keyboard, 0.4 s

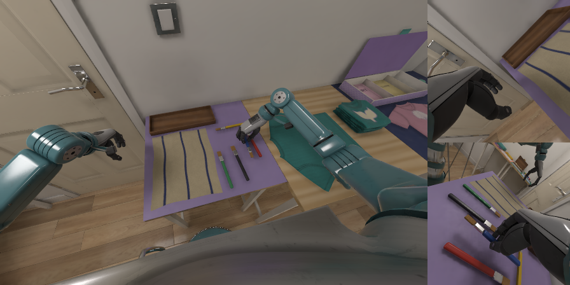R 147 519 383, 0 100 1, -97 0 -22, 8, tips 15 34 124, 21 58 126, 4 57 125. L -353 457 285, 0 100 0, 21 0 -98, 44, tips 15 -18 124, 21 -77 125, 4 -77 125. Base. Camera 570, 0 82 58, 100 0 0

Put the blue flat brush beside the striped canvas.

R> a12 r1 s3 e4 x8
